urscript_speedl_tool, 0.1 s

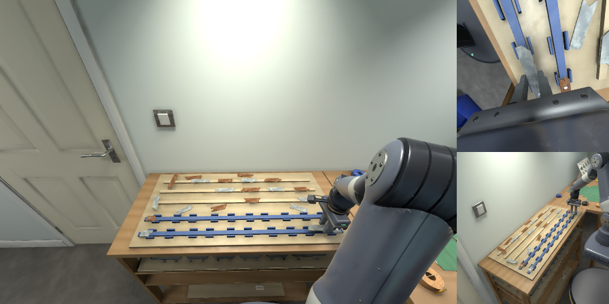R 377 622 354, 1 100 0, 0 0 100, 22. Base. Camera 674, 0 59 81, 100 0 0

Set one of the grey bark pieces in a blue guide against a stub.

speedl(in_tool([0.000, -0.006, 0.033, 0.00, 0.00, 0.00]), a=5)
rq_move(219)
set_base([0.000, 0.000, 0.00])
